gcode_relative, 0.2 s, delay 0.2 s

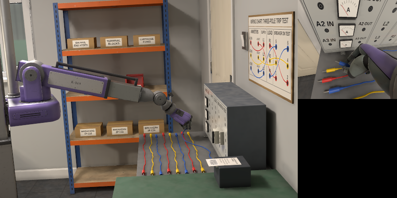R 784 -112 857, 34 40 -85, 65 -75 -9, 0, tips 16 36 122, 16 59 122, 7 33 72, -8 29 65, -17 31 58. Base. Camera -71 -1974 1391, 32 93 -18, 94 -34 -5

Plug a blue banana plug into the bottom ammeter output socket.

G91 G1 X-11.5 Y-20.1 Z2.2 A0.3 B0.8 C-10.0 S0.0
